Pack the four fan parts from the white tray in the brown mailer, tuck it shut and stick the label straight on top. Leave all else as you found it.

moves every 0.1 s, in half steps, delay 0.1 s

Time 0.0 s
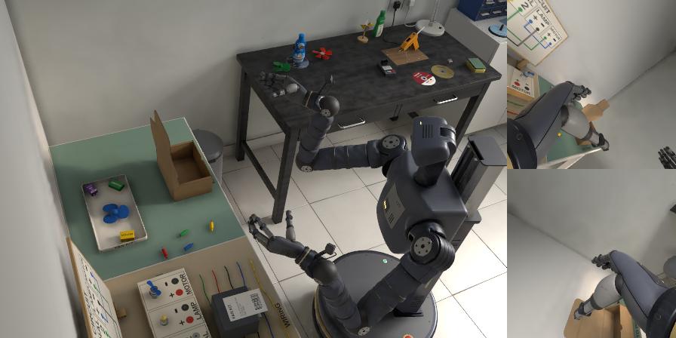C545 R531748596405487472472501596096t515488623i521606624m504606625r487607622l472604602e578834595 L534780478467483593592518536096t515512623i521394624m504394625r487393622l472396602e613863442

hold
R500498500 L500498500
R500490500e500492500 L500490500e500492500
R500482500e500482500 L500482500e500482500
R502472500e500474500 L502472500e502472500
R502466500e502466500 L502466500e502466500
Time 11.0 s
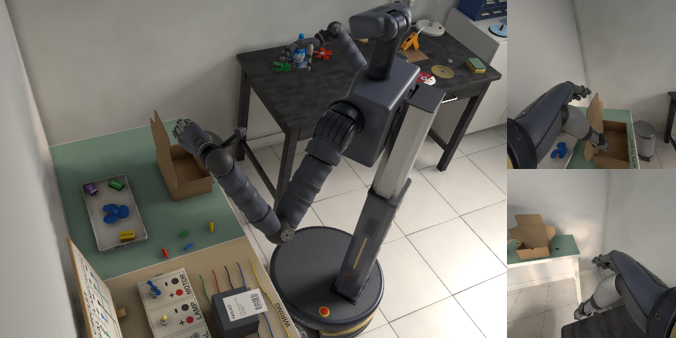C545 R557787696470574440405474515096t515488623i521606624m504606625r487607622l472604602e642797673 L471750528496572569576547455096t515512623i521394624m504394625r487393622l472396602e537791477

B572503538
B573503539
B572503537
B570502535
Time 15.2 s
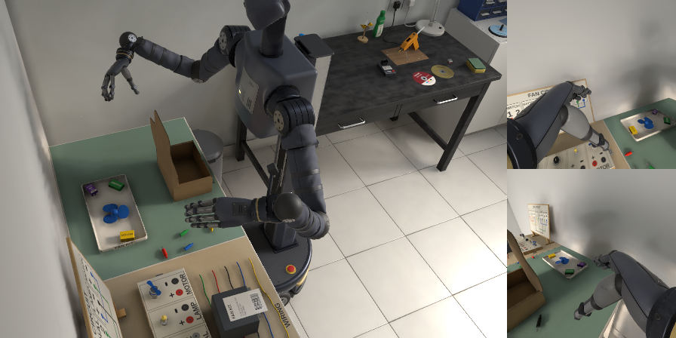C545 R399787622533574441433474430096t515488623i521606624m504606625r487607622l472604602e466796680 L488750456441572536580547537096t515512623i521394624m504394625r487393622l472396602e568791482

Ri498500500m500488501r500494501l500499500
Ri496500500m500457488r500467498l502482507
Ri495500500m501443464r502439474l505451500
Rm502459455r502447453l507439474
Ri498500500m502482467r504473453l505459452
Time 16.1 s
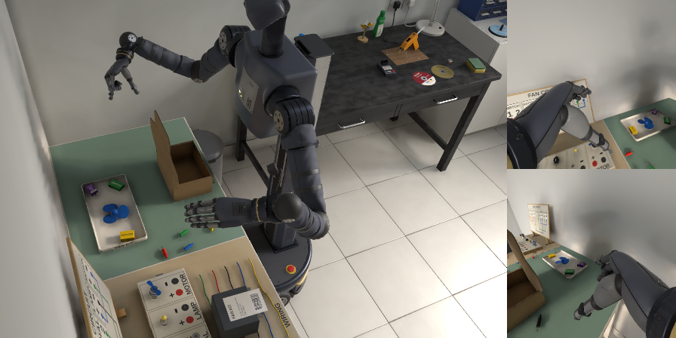C545 R399787622533574441433474430072t515488623i515606624m506543576r490540570l478538562e466796680 L488750456441572536580547537096t515512623i521394624m504394625r487393622l472396602e568791482

R501510480502498500500t500512502i500489502
R500522457506496501500t500513501i500487501
R500536432510492502500t500512500i500487500
R501546412510490500500t500510500i500489500
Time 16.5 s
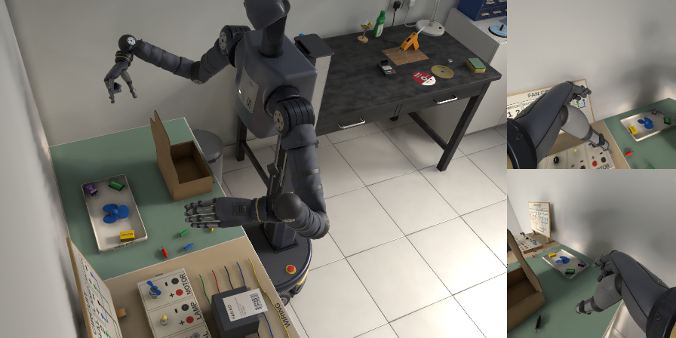C545 R399791616534576444435476428052t515501625i515592626m506544574r490540566l479539560e464797676 L489750456441572536580547537096t515512623i521394624m504394625r487393622l472396602e568791482

R499552403512490501500t500511500i500490500
R500554399512490503500t500509500i500492500m500500499l500500499
R500554399512490503500t500500499i500498500m501500500l500500499
R500554399512490503500t500499500i500499500m500500501l500499500
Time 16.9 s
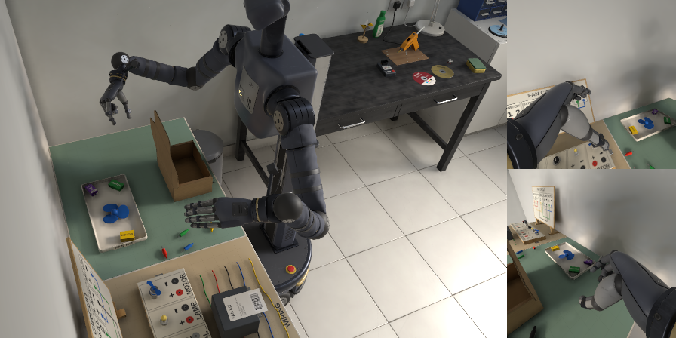C545 R399802596537580454442482421033t515513625i515579625m506544574r490540566l479539559e459799666 L488750456441572536580547537096t515512623i521394624m504394625r487393622l472396602e568791482

R500554399512490503500t501513499i501485498m500500499r500501498l500500499
R502554398512490503500t500502500i500499500m499500500r500501500l500500501
R502554398512490503500t499500500r500500501
R499552401512492503500t499495500m500500501l500500501
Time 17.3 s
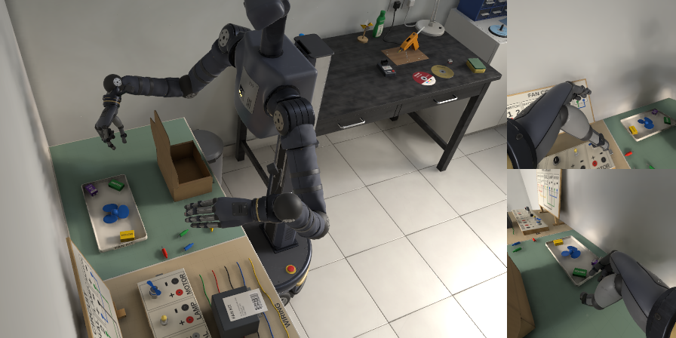C545 R399814574540585464448489415027t516517624i516574625m506543574r490541565l479539559e454800651 L488750456441572536580547537096t515512623i521394624m504394625r487393622l472396602e568791482

R500550405512492503500
R501544420509492504500
R502532443507494504500
R500518467
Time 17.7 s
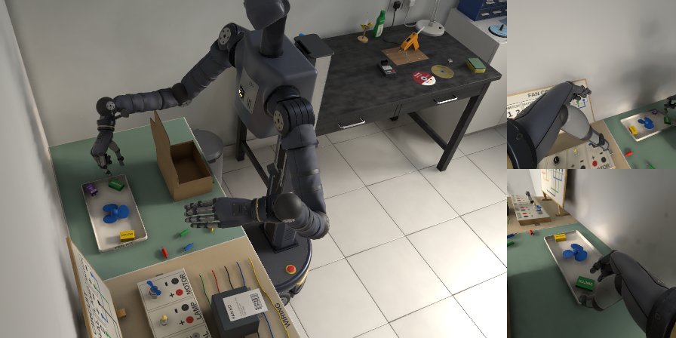C545 R399824556540588474454494411032t515514624i515579625m506544575r490540566l478539560e450798638 L488750456441572536580547537096t515512623i521394624m504394625r487393622l472396602e568791482

R499508485502500500500
hold
hold
hold
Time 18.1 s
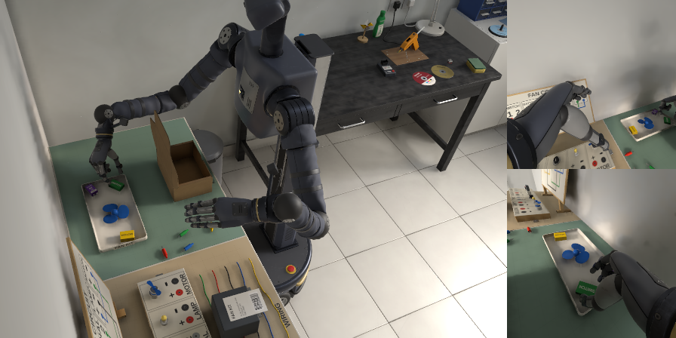C545 R399826553540588475455496411032t515514624i515579625m506544575r490540566l478539560e449797636 L488750456441572536580547537096t515512623i521394624m504394625r487393622l472396602e568791482

R500506502
R500512502
R500522500
R500528500500498500500
R500532500
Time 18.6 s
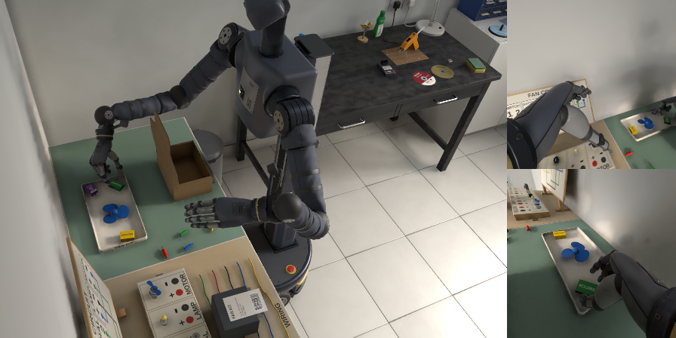C545 R399829553540588475455496411032t515514624i515579625m506544575r490540566l478539560e450798636 L488750456441572536580547537096t515512623i521394624m504394625r487393622l472396602e568791482

R498530500t500505500i499496500
R500524500t500506500i499495500
R500516500i500495500
R500510500t500504500i500494500
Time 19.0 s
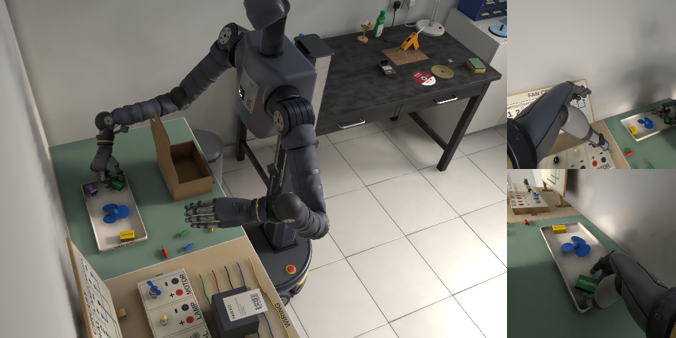C545 R399835553540588476455496411026t515519624i515575626m506543575r490540566l478539560e451798635 L488750456441572536580547537096t515512623i521394624m504394625r487393622l472396602e568791482

Rt500504500i500494500
Ri500494500
R500502500t499504500i500494500
Rt499504500i500494500
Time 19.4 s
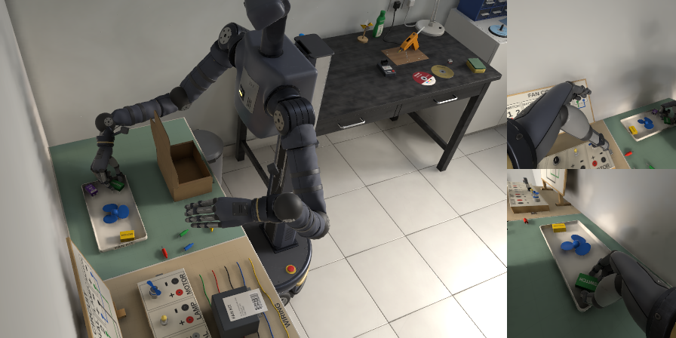C545 R399836553540588476455496411019t516521624i515568626m506543575r490540566l478539560e451798635 L489750456441572536580547537096t515512623i521394624m504394625r487393622l472396602e568791482

Rt499505500i500494500
Rt499502499i500497499
Rt500507499i501493498m500500499r500500499l501500499
Rt500512497i502488496m500500497r500500497l501500497
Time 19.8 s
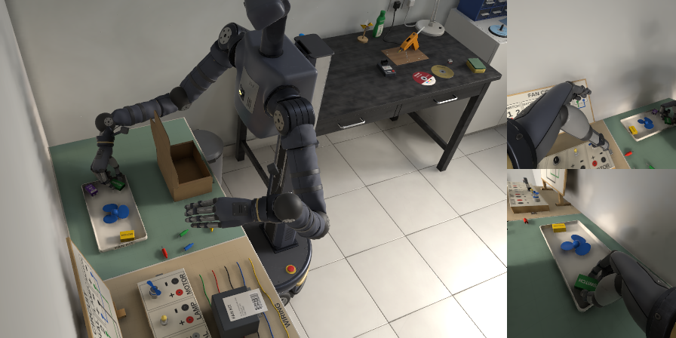C545 R399836553540588476455496411016t516523624i515565626m506544575r490540566l478539560e451798635 L489750456441572536580547537096t515512623i521394624m504394625r487393622l472396602e568791482

Rt500514497i502488496
Rt500515496i502487496m500500497r500500497l501500497
Rt500513497i502489497m500500497r500500497l501501497
Rt500511497i502490497m500500497r500500497
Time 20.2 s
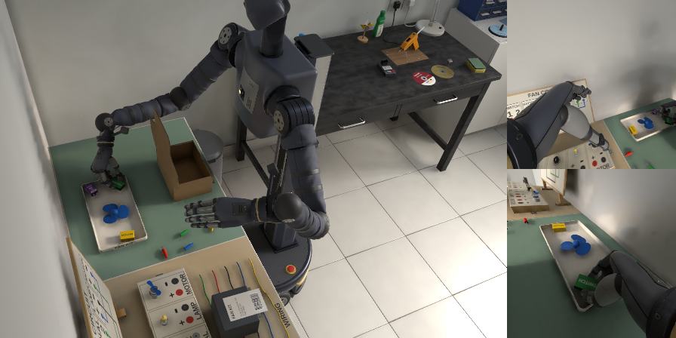C545 R399836553540588476455496411015t516524624i515563625m506544571r490540563l479539556e451798635 L489750456441572536580547537096t515512623i521394624m504394625r487393622l472396602e568791482

R500500500t500507499i501494499m500500497r500500497l500500498
R500490500t499506499i500495499m500500497r500500497l500500498
R500478502m500500497r500501498l500501498
R501462513t500506499m500500497
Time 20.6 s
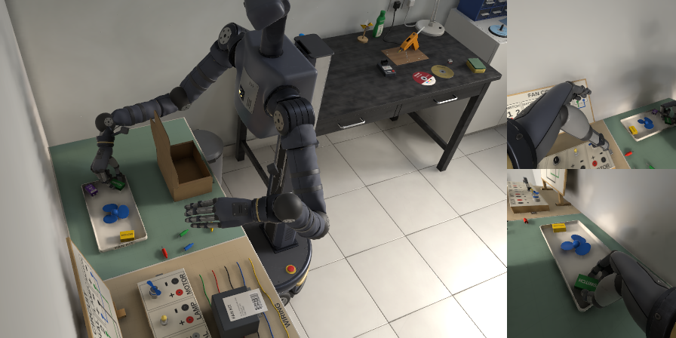C545 R399835553540588476455496411016t515524624i515564626m506544567r490540559l479540553e450798635 L488750456441572536580547537096t515512623i521394624m504394625r487393622l472396602e568791482

R505454528498502500500i501494498r500502499
R511456554497504497500e516512543
R518464578495504495500t501507499i501493498
R519470597495506497500t501509498i501492498m500501500r499501499l500501500
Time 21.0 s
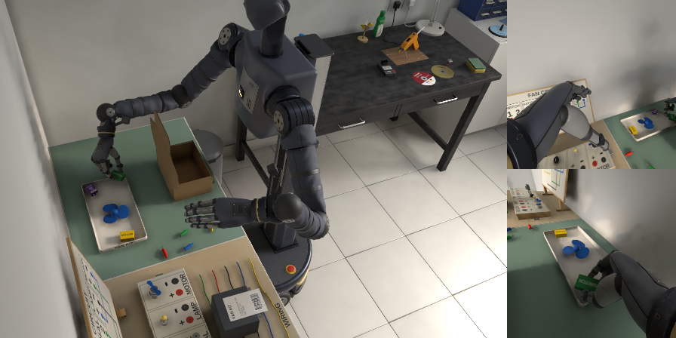C545 R401826561540588473454495412016t515523624i515564625m506544565r490542558l479541552e453800644 L488750456441572536580547537096t515512623i521394624m504394625r487393622l472396602e568790482

R520474604495506497500t501510498i501491498m500501499l500501499
R524476605495506495500t501512498i501489497
R528478604495506495500t502513497i502487496m500500499r500501499
R537480600493506494500t501514497i502486496m500500499l500500499
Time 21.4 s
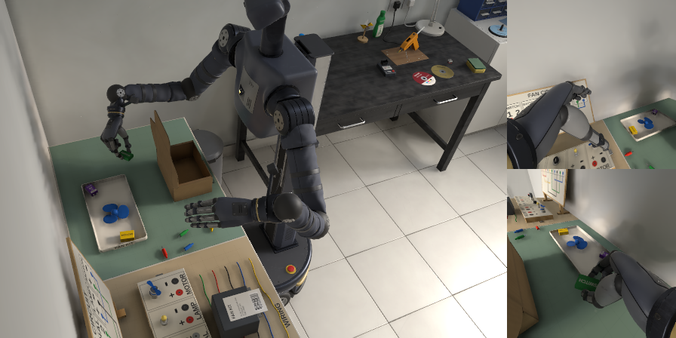C545 R405820583541585468449493414015t515524624i515564625m507545564r490543557l478542552e462802662 L488750456441572536580547537096t515512623i521394624m504394625r487393622l472396602e568791482

R545480595493506494500t501514497
R553482593495506497500r500500499
R559482588495506497500e577498566
R567484572495506497500e580500552
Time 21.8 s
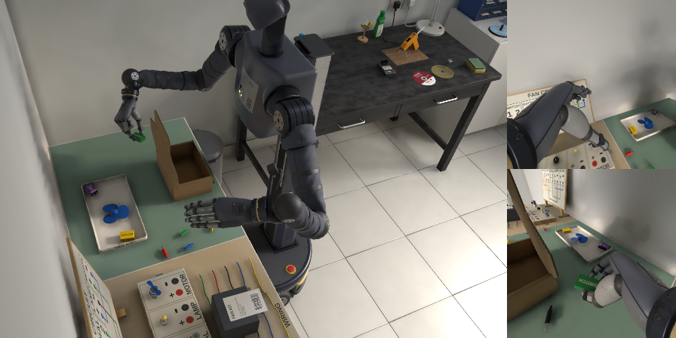C545 R416816603541583462444490417015t516524624i515564625m507545563r490543556l478542551e477802678 L488750456441572536580547537096t515512623i521394624m504394625r487393622l472396602e568791482

R576488550495504497500
R588490519495502497500
R598492495
R596494470499496498500
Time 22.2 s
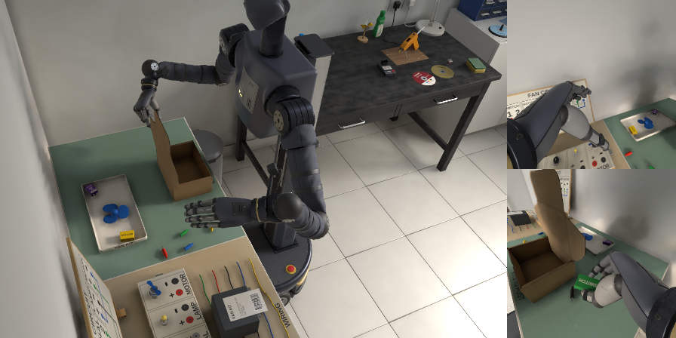C545 R433813611541581458442488420015t516524624i515564625m507545563r490543556l478542551e495802685 L488750456441572536580547537096t515512623i521394624m504394625r487393622l472396602e568791482

R586494451500494500500
R572496431503494503500e527516476
R560498416507492504500t501511498i502489497e503522462
R552496404507492504500t501510498i502490497e483526451
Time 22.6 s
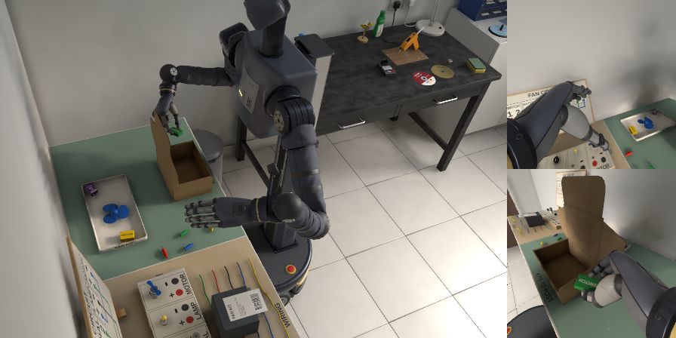C545 R450812599542582461445488417015t516524624i515564625m507545563r490543556l478542551e502805681 L489750456441572536580547537096t515512623i521394624m504394625r487393622l472396602e568791482

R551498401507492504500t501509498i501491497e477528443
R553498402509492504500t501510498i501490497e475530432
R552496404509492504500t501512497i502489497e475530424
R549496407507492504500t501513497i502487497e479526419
